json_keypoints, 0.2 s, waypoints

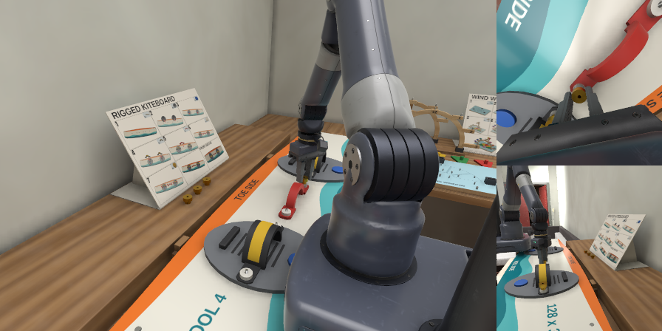R 269 -374 50, 0 0 -100, 54 84 0, 27. Base. Camera 83 482 477, 37 -83 -42, -91 -42 3
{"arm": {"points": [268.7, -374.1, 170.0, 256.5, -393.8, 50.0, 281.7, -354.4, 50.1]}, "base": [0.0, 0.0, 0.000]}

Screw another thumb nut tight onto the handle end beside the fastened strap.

{"arm": {"points": [269.8, -374.6, 170.2, 269.6, -402.1, 50.1, 270.5, -346.3, 50.3]}, "base": [0.1, 0.7, 0.000]}
